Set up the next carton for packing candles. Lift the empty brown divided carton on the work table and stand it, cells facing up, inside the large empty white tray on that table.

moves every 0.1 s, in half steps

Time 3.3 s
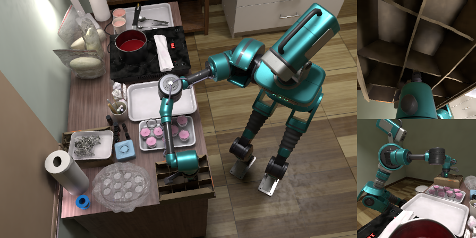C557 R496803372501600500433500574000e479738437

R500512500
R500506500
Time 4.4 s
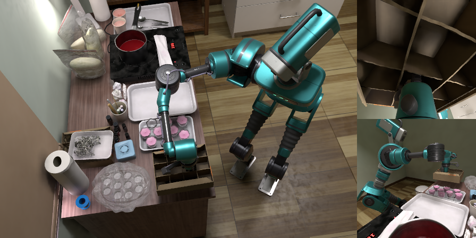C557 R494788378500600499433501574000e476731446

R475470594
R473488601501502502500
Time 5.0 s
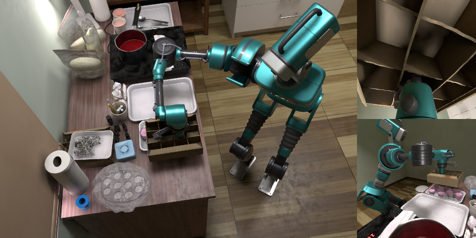C557 R486784411500600499434501575000e474732480

R471500603
R473500604
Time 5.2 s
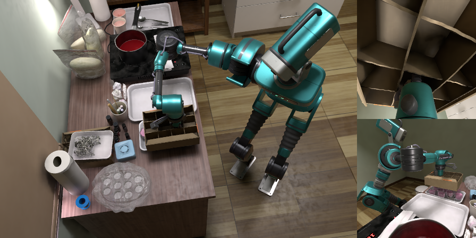C557 R482784422500600499434501575000e477734493

R473500604
R471500603
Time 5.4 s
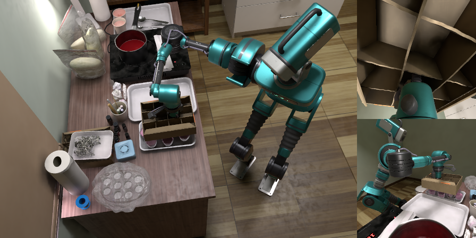C557 R479784434500600499434501575000e482737504

R471500603e561532587
R471502603e566538581
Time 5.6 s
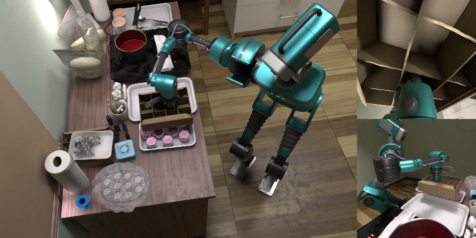C557 R476784446500600499434501575000e489740515

R472504600502502499500e565534568
R473510596e565526558
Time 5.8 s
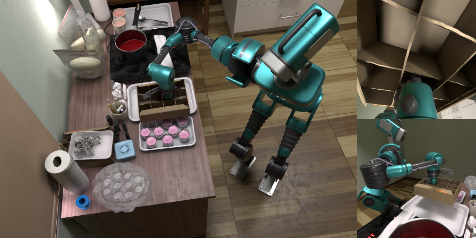C557 R473785457501600499434501575000e496744523

R477518587e560522546
R482526565501500502500e544514531
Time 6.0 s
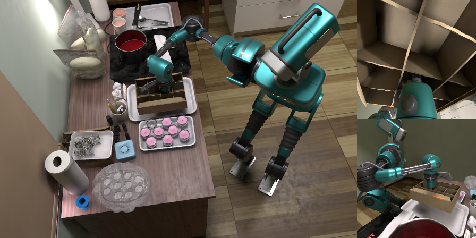C557 R471786464501600499434501575000e503747528

R488532539
R494524518
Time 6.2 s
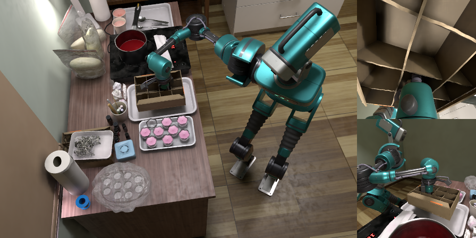C557 R469790471501600500434501575000e507748530

R497512505
hold
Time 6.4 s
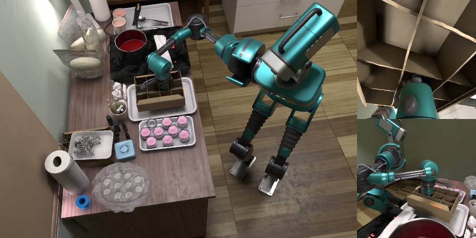C557 R469792472501600500434501575000e507748531

R500502500
hold
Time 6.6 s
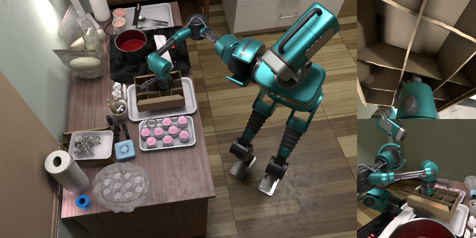C557 R469792472501600500434500575000e507748531

hold
R502504499
R502512499
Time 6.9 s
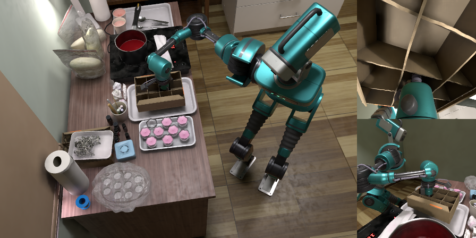C557 R469792472501600500434500575000e507748531

R500524497
R500534497501500502500
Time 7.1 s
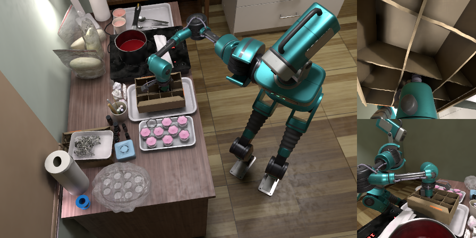C557 R469795472501600500434500575000e507748531

R502536499
R500532500e500506500
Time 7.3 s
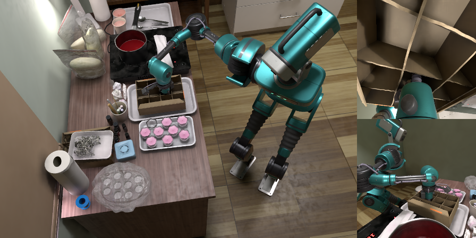C557 R469799472500600501434500575000e506747530

R500526500e502512499
R500518500e501504502
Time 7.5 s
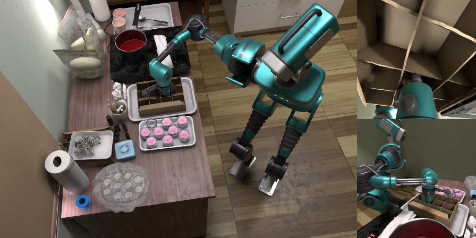C557 R469802472500600501434500575000e507749530

R500510500
R500504500
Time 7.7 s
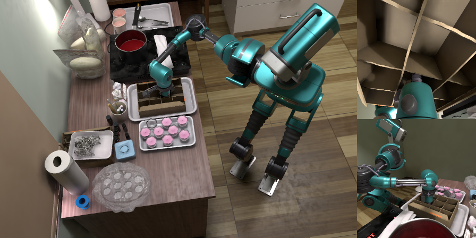C557 R469803472500600500434500575000e506748530

hold
hold
R500502500500500500530
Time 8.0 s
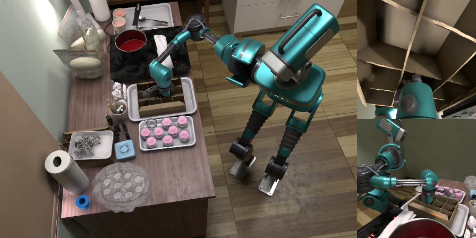C557 R469803472500600500434500575000e506748530

hold
hold
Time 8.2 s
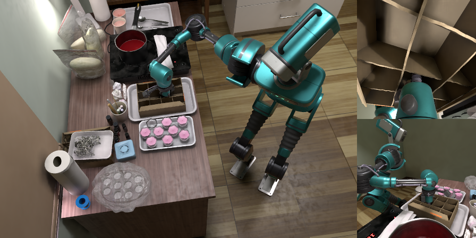C557 R469803472500600500434500575000e506748530

hold
hold
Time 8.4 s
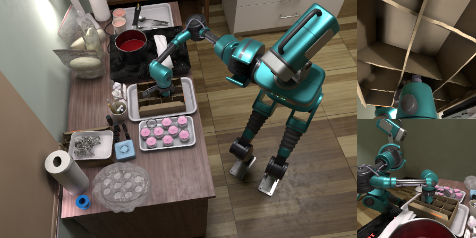C557 R469803472500600500434500575040e506748530

hold
R500498500
R500490500
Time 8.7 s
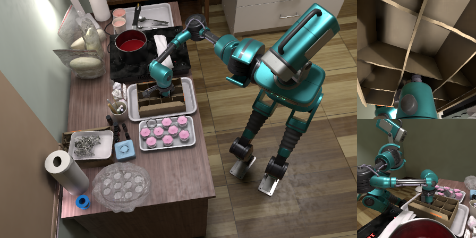C557 R469803472500600500434500575040e506748530

R500472500
R500450500
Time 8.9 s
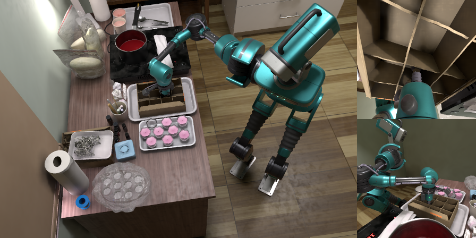C557 R469799472500600500434500575040e507748531

R500432500e501498502
R500422500e499504498
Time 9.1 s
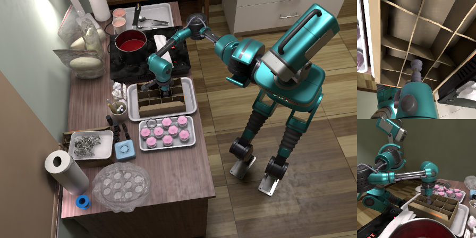C557 R469791472500600500434500575040e507747531

R500418500e496490501
R500418500e490468498
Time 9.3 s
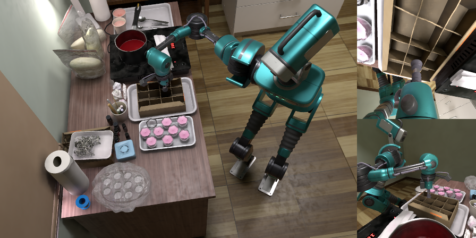C557 R469782472500600500434500575040e506747531

R502424499
R500438497
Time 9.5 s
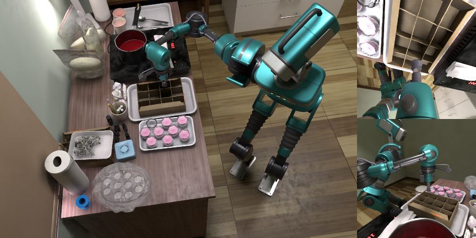C557 R469773472500600500434500575040e505743530

R500458500
R498476501
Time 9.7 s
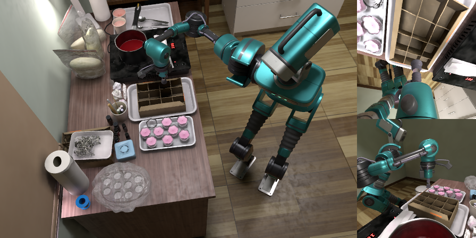C557 R469769472500600500434500575040e504742530

R499488498
Re505470506
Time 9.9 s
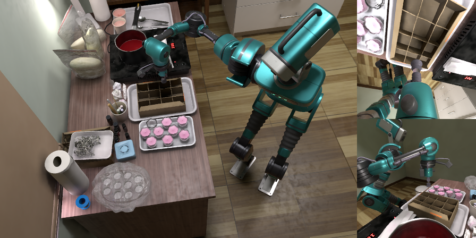C557 R469769471500600500434500575040e504742529

R500500500
hold
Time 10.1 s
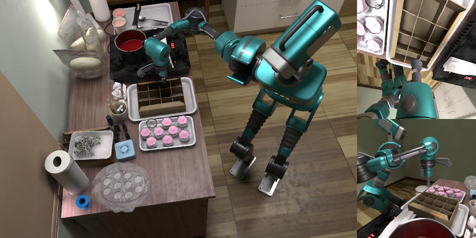C557 R469768471500600501434500575040e504738530

hold
hold
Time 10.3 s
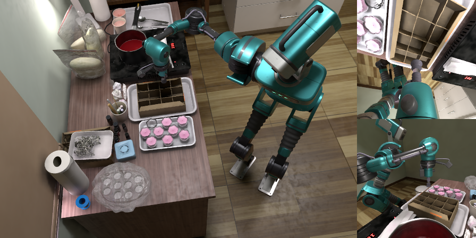C557 R469769472500600501434500575040e504738530

hold
hold
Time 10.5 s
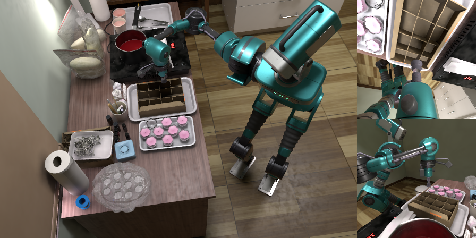C557 R469769472500600501434500575040e504738530

hold
hold
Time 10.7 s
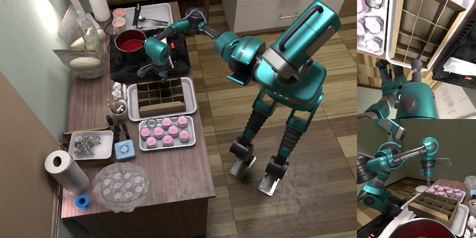C557 R469769472500600501434500575040e504738530

hold
hold
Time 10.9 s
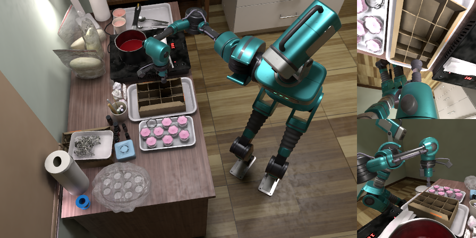C557 R469769472500600500434500575040e504738530

done
